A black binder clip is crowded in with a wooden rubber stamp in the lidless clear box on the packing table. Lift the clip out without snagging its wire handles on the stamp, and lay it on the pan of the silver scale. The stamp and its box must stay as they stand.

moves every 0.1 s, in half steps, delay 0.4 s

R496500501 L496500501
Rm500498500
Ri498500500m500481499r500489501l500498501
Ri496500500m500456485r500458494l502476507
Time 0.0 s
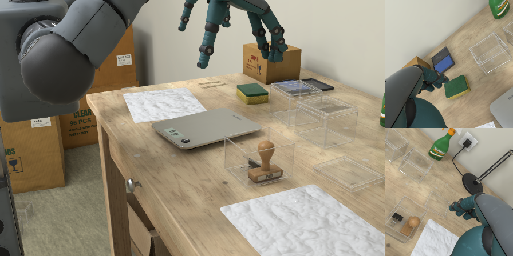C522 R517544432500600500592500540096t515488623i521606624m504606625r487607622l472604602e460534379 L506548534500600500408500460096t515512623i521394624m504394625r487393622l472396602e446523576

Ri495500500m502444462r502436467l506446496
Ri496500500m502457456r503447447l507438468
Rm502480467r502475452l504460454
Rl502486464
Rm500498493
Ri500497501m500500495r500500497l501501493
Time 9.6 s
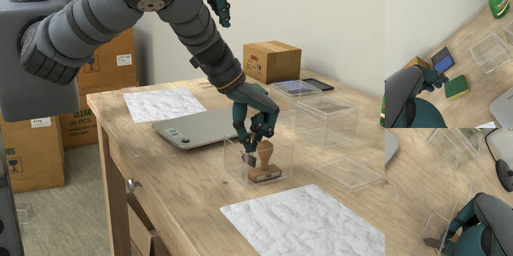C522 R528594457498598479594509532000t515539623i518546623m506545563r490543556l478542551e484510404 L506549534500600500408500460096t515512623i521394624m504394625r487393622l472396602e446523576

R500442500t500504499
R498446500
R498452502
R498462502
R496480501
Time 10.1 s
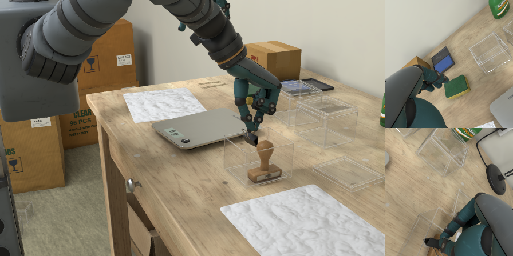C522 R529581457498598479594509532000t515539623i518547624m506545563r490543556l478542551e478505403 L506548534500600500408500460096t515512623i521394624m504394625r487393622l472396602e446523576

hold
R498498500
hold
R496498503
R491496516502496500500
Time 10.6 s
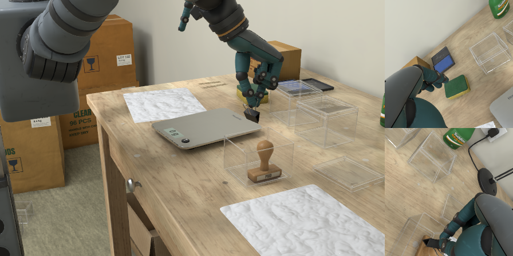C522 R529571457498598479594509532000t515539623i518547624m506545563r490543556l478542551e475503402 L506548534500600500408500460096t515512623i521394624m504394625r487393622l472396602e446523576

R486494533504492497500t500505498i500497499m500500501
R481492550506486497500
R475490564507480497500
R471492573511474496500
R472494577513470493500
R471496575515468493500i501495498
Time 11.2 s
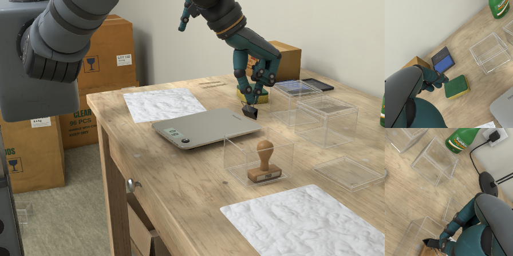C522 R527570462500598480593507536000t515539623i518547624m506545563r490543556l478542551e476502405 L506548534500600500408500460096t515512623i521394624m504394625r487393622l472396602e446523576

R473500570515466493500
R474504568515466493500t501506498i501494497m500500499
R474510566515468493500t501508497i501493497e532520516
R475518564515470493500t501510497i501492497e541532515
R479524561513470495500t502512496i502490496e541532521
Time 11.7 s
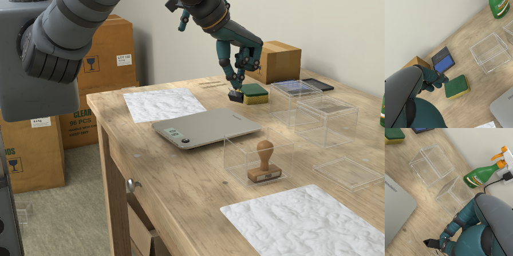C522 R521569483509599493580497560000t514540623i518547624m506545564r490543556l478542551e479500410 L506548534500600500408500460096t515512623i521394624m504394625r487393622l472396602e446523576

R478532557513472495500t502513495i502488494
R479540551511474494500
R483548538509478496500i499489495
R487552527509484496500t503511496
R491548516506490497500
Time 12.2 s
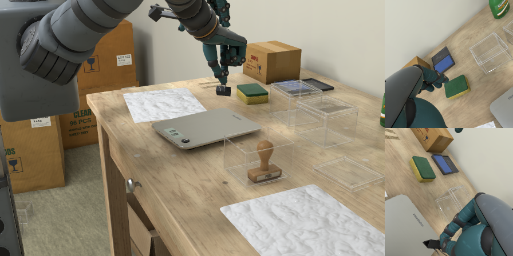C522 R515574501514599509558485580000t514542623i520546624m506545563r490543556l478542551e489506416 L506549534500600500408500460096t515512623i521394624m504394625r487393622l472396602e446523576

R493542507t503505499i498495498
R494534501502498500500t504500500i497498499
R496528499t505500500
R497518496t506502500
R500510498t506505499i500498499
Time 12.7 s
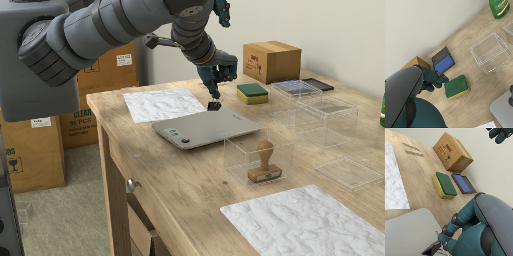C522 R512587510516597517544477587000t512544622i521545624m506545563r490543556l478542551e497518420 L506548534500600500408500460096t515512623i521394624m504394625r487393622l472396602e446523576

hold
Rt505508497i500498499
Rt506510497i501497499
Rt506512496i501495498
Rt505509497i501496498
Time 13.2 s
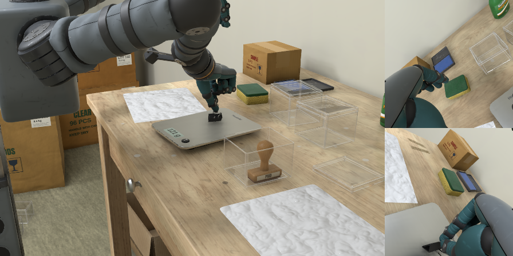C522 R512592510516597518544476587000t513540623i518545624m506545563r490543556l478542551e499522419 L506548534500600500408500460096t515512623i521394624m504394625r487393622l472396602e446523576

R498502498t501502499i500498499
R499504494t500498500i500499500
R498506488t500497500i499500500
R497508482t501497500i500501500
R494512479t501497500i499502501e496502489
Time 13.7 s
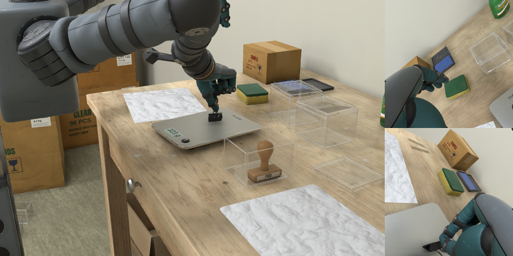C522 R512592510516597519544476587000t513541623i518546624m506545563r490543556l478542551e499522419 L506548534500600500408500460096t515512623i521394624m504394625r487393622l472396602e446523576

R494514479t502495500i499507501m500500502r500499501l500499501e496500491
R497508482t503488501i497519501m500499506r500498504l500500503e495498495
R498502488t504481500i497528499m500500506r500499503l500499504e495494497
R497492493t503478500i498529498m500497505r500499507
R497480496t501481501i500520500m500498504l501498505 L498498500
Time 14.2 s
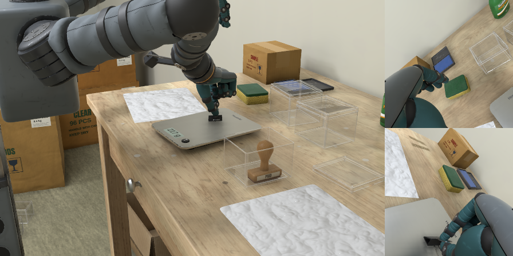C522 R511594506515597518544477587000t511534623i517548625m506545563r490543556l478542551e498523415 L506548534500600500408500460096t515512623i521394624m504394625r487393622l472396602e446523576

R498464498m500500505l501498503
R498450502t499496501r500500502l501499503
R498438509t500501500r500500502e477448506
R498428513t500504499l501500502e470440512
R499428518e469440520
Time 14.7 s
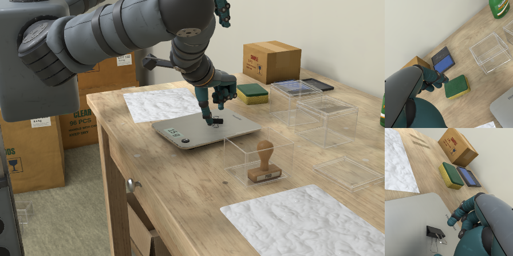C522 R511592503515597518544477587038t515509624i515581624m506542571r490541564l478540557e495519414 L506548534500600500408500460096t515512623i521394624m504394625r487393622l472396602e446523576

R500432522t500502500l500500501e475452521
R498442523e485472515
R497456519e494486511
R498476511e500494508
hold
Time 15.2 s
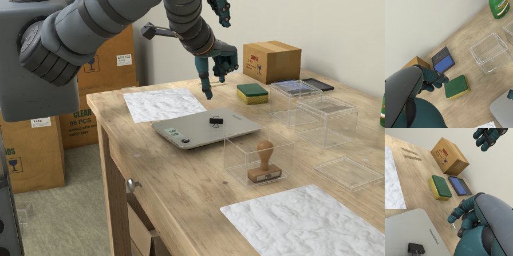C522 R512575506516597518544477587038t515510624i515583625m506544574r490541566l479539560e487504416 L506548534500600500408500460096t515512623i521394624m504394625r487393622l472396602e446523576

hold
hold
hold
hold
R500502498
hold
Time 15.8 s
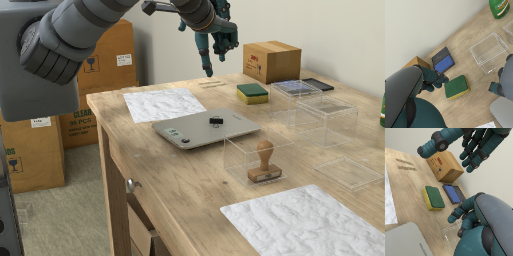C522 R512567510515597518544477587038t515510624i515583625m506544574r490541566l478539560e486502417 L506548534500600500408500460096t515512623i521394624m504394625r487393622l472396602e446523576

hold
hold
hold
hold
hold
hold
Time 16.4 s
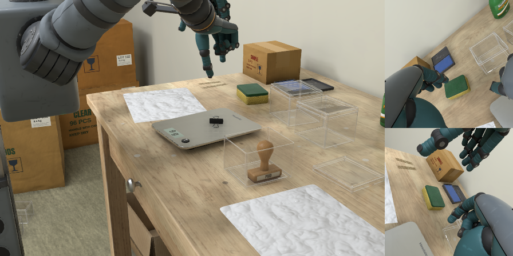C522 R512567510515597518544477587038t515510624i515583625m506544574r490541566l478539560e486502417 L506548534500600500408500460096t515512623i521394624m504394625r487393622l472396602e446523576

hold
hold
hold
hold
hold
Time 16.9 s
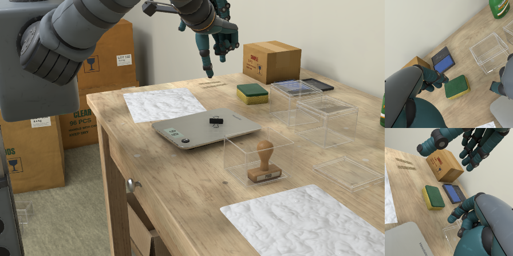C522 R512567510515597518544477587038t515510624i515583625m506544574r490541566l478539560e486502417 L506548534500600500408500460096t515512623i521394624m504394625r487393622l472396602e446523576

done
